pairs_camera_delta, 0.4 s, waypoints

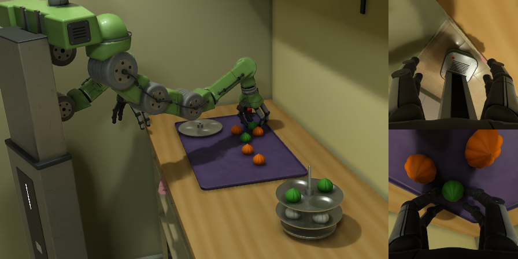R 243 -26 2080, 21 80 56, -81 -18 56, 41, tips 19 -29 147, 18 29 147, -18 28 146, -18 -28 146. L -257 -30 2107, 6 92 38, 83 17 -53, 126, tips 18 74 147, 18 -74 147, -18 -74 147, -18 74 147. Base. Camera 1663, -6 -92 -38

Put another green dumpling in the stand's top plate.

R: position x=+0 y=-8 z=-4 grip=-18 thumb thumb_x=+0 thumb_y=+6 thumb_z=-1 index index_x=+0 index_y=-7 index_z=-2 middle middle_x=+0 middle_y=-5 middle_z=-1 ring ring_x=+0 ring_y=+5 ring_z=-1 | L: position x=+0 y=+0 z=+0 | base forward=+0 left=+0 turn_left=+0.0
